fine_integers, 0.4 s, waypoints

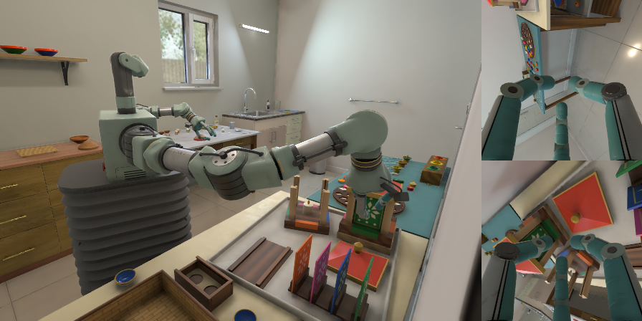R 516 -653 226, 46 14 -88, -72 64 -27, 28, tips 0 -22 146, 19 11 147, -19 11 147. L 479 357 221, 44 -70 -57, -66 17 -73, 32, tips 0 19 146, 17 -10 146, -29 -17 146. Base. Camera -38 -1010 521, 44 85 -30, 89 -46 1
51617,-65299,22636,-11462,23813,-996,2751,0,-2197,14646,1881,1075,14680,-1878,1074,14679,47889,35738,22063,-13750,23778,-14434,3222,0,1888,14626,1702,-966,14633,-2923,-1713,14645,0,0,0

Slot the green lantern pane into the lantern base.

42926,-72945,16979,-5866,26749,1614,2814,0,-2193,14649,1887,1140,14709,-1885,1138,14709,47898,35719,22061,-13753,23777,-14442,3282,0,1830,14614,1711,-982,14632,-2903,-1776,14625,-2,3,0
